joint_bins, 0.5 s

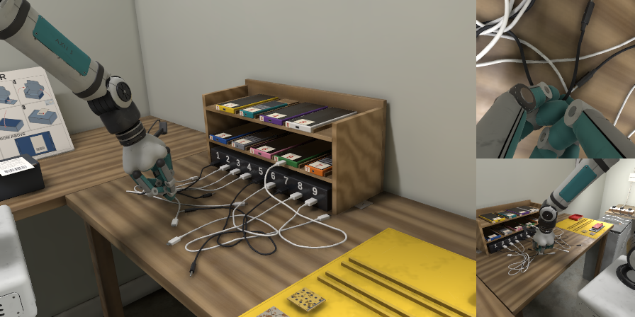R joints -22 1 135 -23 29 149, 474 121 40, 34 -6 -94, -30 -95 -5, 3, tips 0 -8 146, -21 7 90, 5 6 146, 14 2 115, 10 -8 116. Torso joints 519. Base. Camera 165 -793 459, 45 83 -34, 86 -50 -7

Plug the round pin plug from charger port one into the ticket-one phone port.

131 135 129 118 124 147 4 128 128 128 128 128 128 128 128 128 128 128 128 128 128 128 128 128 128 128
